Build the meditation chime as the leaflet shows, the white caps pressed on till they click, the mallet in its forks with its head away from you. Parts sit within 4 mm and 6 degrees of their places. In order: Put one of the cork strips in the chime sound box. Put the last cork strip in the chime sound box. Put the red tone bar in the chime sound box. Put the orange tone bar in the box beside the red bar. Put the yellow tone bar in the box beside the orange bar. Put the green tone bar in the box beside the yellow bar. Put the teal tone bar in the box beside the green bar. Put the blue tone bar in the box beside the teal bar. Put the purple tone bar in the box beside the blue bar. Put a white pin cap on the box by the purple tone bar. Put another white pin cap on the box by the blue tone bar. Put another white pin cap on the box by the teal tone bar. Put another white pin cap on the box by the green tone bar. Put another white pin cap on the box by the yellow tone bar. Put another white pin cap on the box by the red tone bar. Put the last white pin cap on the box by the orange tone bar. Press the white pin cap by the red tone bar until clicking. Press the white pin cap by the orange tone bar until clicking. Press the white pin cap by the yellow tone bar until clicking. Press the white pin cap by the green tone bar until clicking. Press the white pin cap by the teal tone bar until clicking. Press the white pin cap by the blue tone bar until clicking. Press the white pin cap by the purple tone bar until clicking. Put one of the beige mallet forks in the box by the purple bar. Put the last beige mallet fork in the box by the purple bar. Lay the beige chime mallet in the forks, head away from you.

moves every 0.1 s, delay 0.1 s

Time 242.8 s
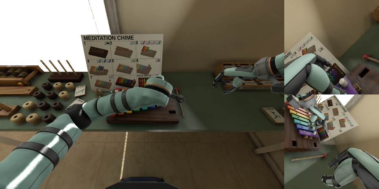C550 R576574317500600500443500582013t513521605i513557606m505537562e630532237 L520590334512594532493533406055t513507604i513415605m505463562e443583292 E500534

hold
hold
hold
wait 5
L494488501500504501500t500497501i500501500e491489505
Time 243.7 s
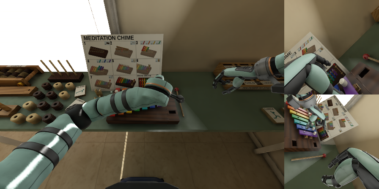C550 R576574317500600500443500582013t513521605i513557606m505537562e630532237 L520590334512594532493533406059t513510603i513413604m505463562e443583292 E500534

L487479504500508502500t500488502i500507501
L478484508498512503500t500483502i500512501
L472492511498516503500t500486501i500510500
L469496512498517503500t500489500
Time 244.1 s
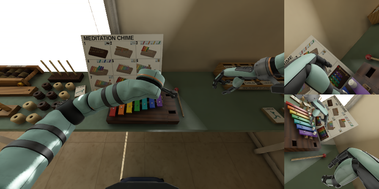C550 R576574317500600500443500582013t513521605i513557606m505537562e630533238 L513584337513595529478531407042t513498605i513423607m505463562e431577294 E500534

L468499512498517504500t500492500i500506499
L468501513498517504500t500496499i500503499
L469500513498517504500t500497500i500503500
L469500512498518504500t500501500
